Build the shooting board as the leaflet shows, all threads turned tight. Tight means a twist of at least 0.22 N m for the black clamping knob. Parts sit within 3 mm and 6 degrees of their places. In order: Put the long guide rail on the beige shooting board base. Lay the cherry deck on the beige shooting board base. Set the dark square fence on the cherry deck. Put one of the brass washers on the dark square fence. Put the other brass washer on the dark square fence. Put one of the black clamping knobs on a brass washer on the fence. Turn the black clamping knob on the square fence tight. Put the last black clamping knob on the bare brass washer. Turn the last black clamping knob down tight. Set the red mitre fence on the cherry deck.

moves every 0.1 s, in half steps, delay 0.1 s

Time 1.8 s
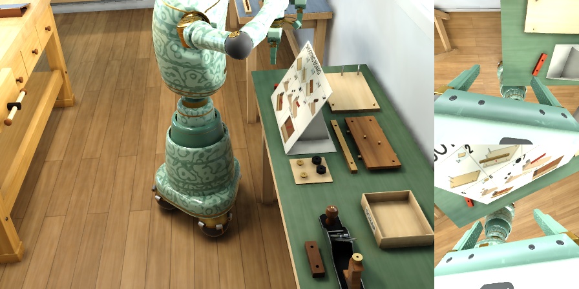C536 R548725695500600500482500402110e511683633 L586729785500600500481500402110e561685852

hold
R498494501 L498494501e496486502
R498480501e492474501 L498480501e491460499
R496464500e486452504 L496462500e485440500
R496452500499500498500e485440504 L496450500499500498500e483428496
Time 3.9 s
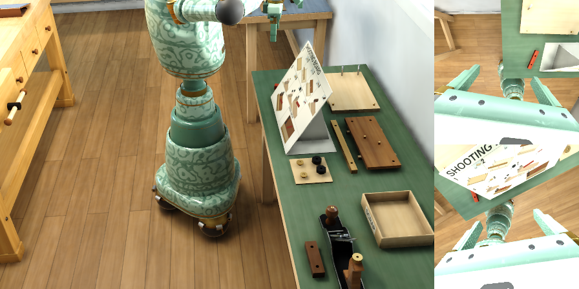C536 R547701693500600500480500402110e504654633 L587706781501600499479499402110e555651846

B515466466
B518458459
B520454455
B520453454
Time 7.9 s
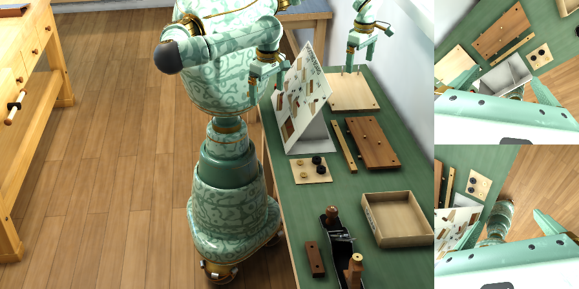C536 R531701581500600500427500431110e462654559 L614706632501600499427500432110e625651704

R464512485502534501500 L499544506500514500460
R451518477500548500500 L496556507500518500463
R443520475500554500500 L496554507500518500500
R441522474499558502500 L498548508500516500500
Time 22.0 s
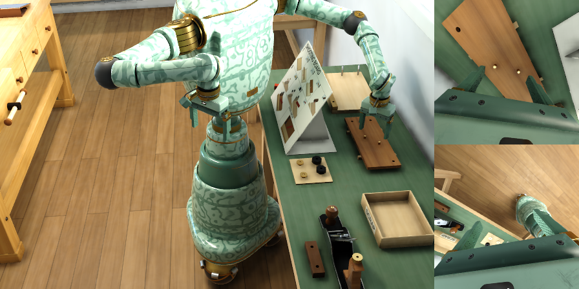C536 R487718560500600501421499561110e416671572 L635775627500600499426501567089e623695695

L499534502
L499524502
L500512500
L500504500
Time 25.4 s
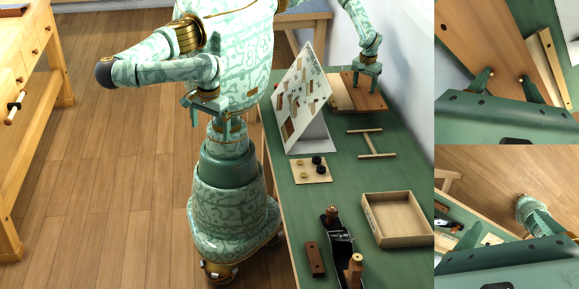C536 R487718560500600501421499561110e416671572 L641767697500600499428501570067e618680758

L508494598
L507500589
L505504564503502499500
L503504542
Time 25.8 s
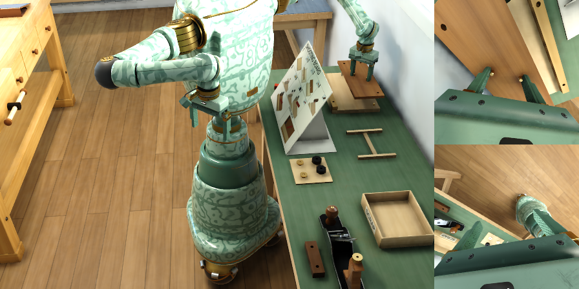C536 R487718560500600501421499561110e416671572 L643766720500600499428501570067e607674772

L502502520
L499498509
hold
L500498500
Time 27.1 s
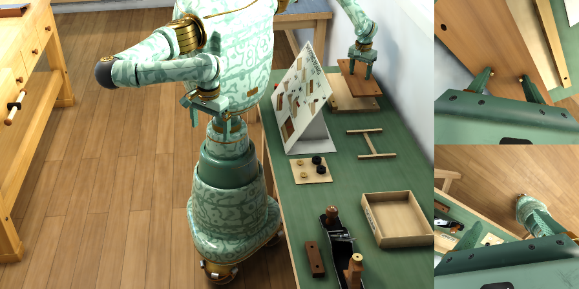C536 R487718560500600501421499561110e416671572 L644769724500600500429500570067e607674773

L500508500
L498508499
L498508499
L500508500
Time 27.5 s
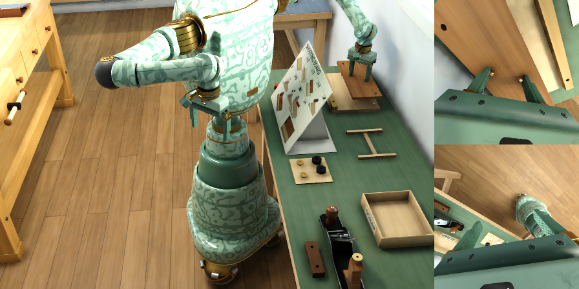C536 R487718560500600501421499561110e416671572 L644771724500600500429500570067e608674772

L500504500
hold
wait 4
L499496502
hold
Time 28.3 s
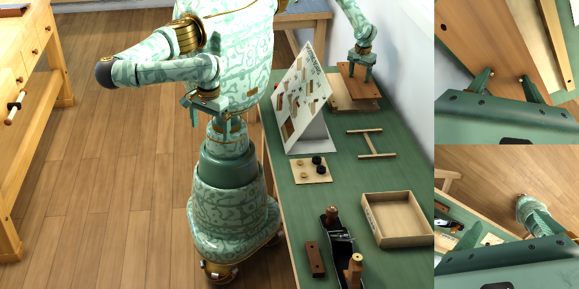C536 R487718560500600501421499561110e416671572 L644772724500600500429500570067e608675771

hold
hold
L500502500
L500508500
L499516502
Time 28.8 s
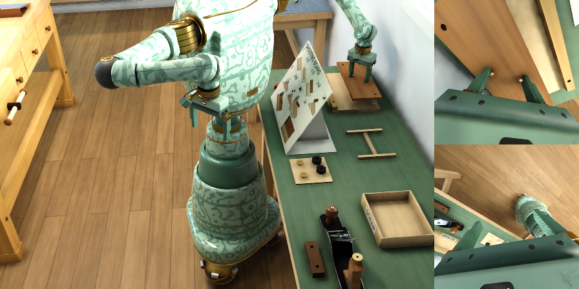C536 R487718560500600501421499561110e416671572 L644773724500600500429500570067e608675771

L499522502
L498524499
L500522500
L499520502
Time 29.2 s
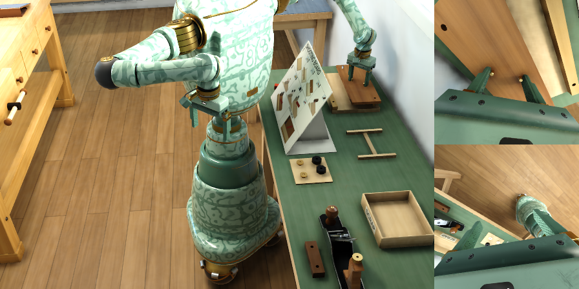C536 R487718560500600501421499561110e416671572 L644777724500600500429500570067e610676769

L498516499
L500512500
L499510502
L498508499
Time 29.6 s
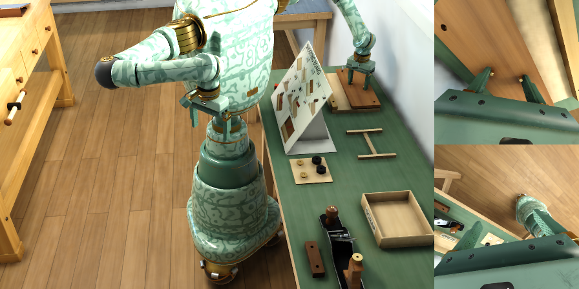C536 R487718560500600501421499561110e416671572 L644782724500600500429500570067e611678767

L500504500
L500500500500500500500
hold
hold
L499500502500500500516
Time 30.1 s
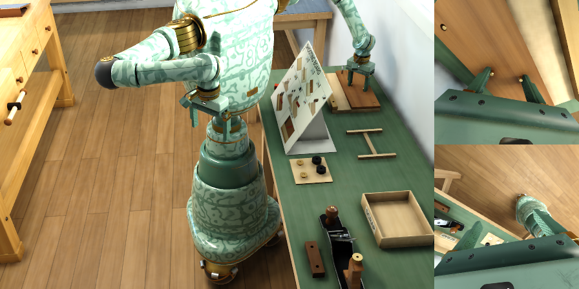C536 R487718560500600501421499561110e416671572 L644783724500600499429501570067e612678767

hold
hold
hold
L500498500
L500492500
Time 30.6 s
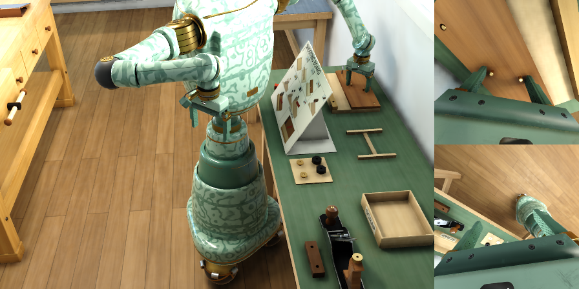C536 R487718560500600501421499561110e416671572 L644783724500600499429501570083e612678767

L500484500500498500500
L498476499500494500500
L498474499499484502500
L500478500499474502500
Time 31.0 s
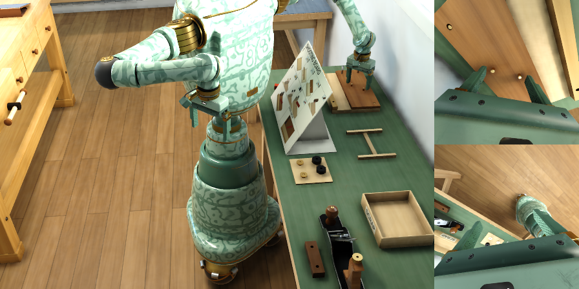C536 R487718560500600501421499561110e416671572 L643778724500600499424501566083e610677769

L500484500500462500500
L500490500500452500500
L499494502500448500500
L499496502500446500500
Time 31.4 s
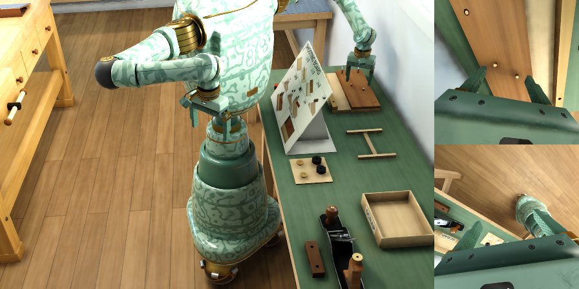C536 R487718560500600501421499561110e416671572 L643776724500600499407500537083e609676770

L500496500500448500487
L500498500500454500500
L500498500500462500500
L500498500500474500500
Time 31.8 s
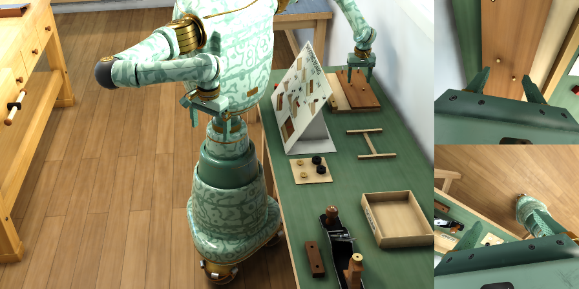C536 R487718560500600501421499561110e416671572 L644775724500600499400500502070e609675770

L500498500500486500500
hold
hold
L500500500500500500500
B502498500
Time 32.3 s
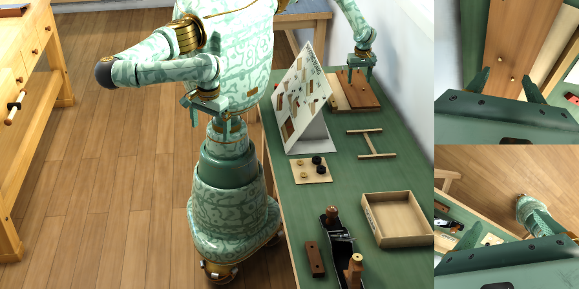C536 R487718560500600501421499561110e416671572 L644775724500600499400500496070e609675770

B505493500
B509488500
B512484500
B516480500
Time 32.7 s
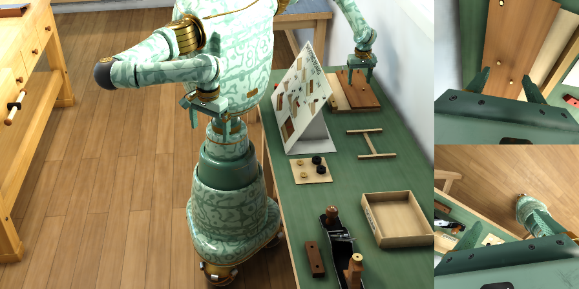C536 R487718557500600500421500561110e415671569 L643775721500600499400500496070e609675767

B519475500
B522471500
B525468499
B527465499
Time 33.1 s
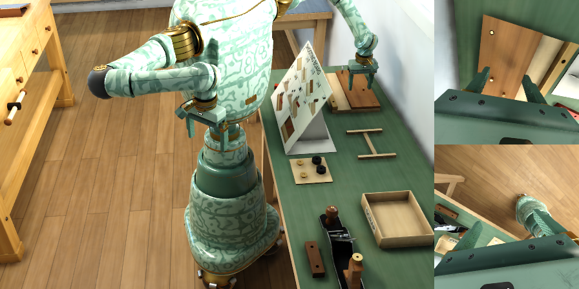C536 R484718544500600501421500561110e413671556 L641775708500600499400500496070e606675754

B529463500
B531460500
B532458499
L498498499 B533457499
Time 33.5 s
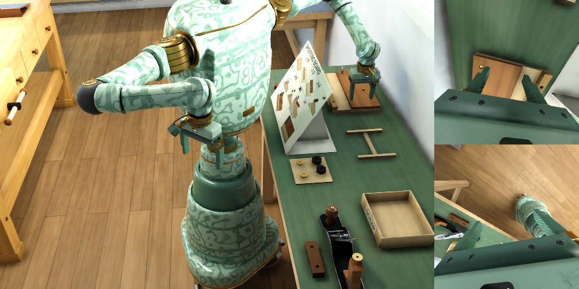C536 R481718524500600501421500561110e410671535 L638775687500600499400500496070e603675733

B534456500
B533456500
B533457500
B532458499
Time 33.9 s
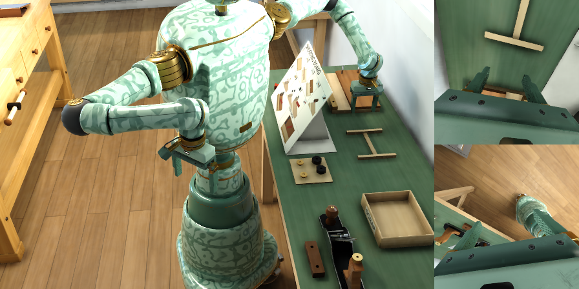C536 R477718499500600501421499561110e405671512 L634775662500600499400500496070e599675709

B531459499
B530461500
B529463500
B526466500
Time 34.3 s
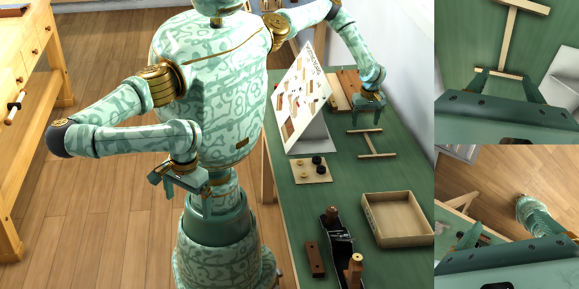C536 R472718474500600501421499561110e401671484 L630775637500600499400500496070e595675681

B523470500
B521473500
B518477499
B514481499
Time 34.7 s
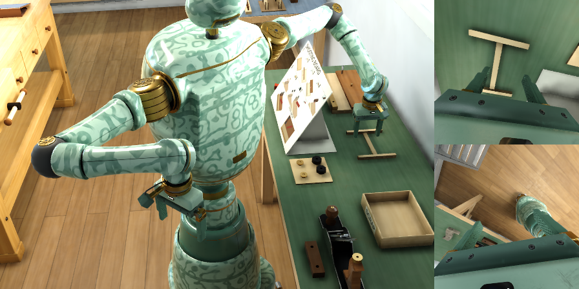C536 R470718460500600501421499561110e399671472 L627775623500600499400500496070e593675669

B511486500
B507491500
B503495500
hold
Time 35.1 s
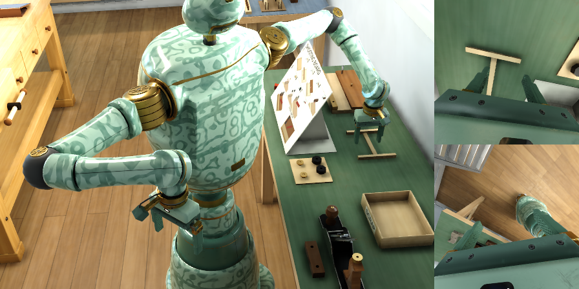C536 R468718451500600501421499561110e397671464 L626775614500600499400500496070e592675661

hold
hold
hold
L502496485
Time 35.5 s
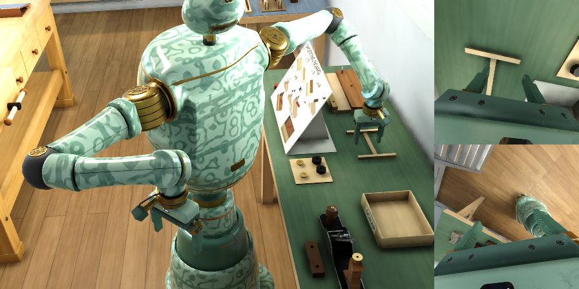C536 R468718451500600501421499561110e397671464 L626775614500600499400500496070e592675660

L504492465
L509488438
L511484416
L510482401
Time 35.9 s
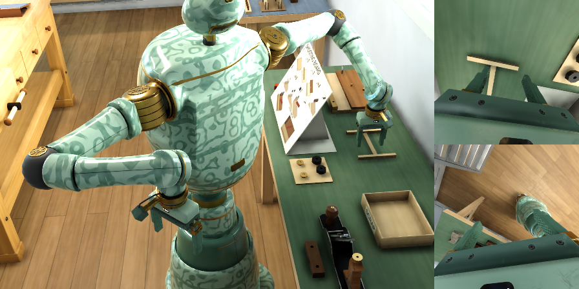C536 R468718451500600501421499561110e397671464 L627774606500600499400500496070e594677657

L507480395
L502480392
L498480391
L492480393
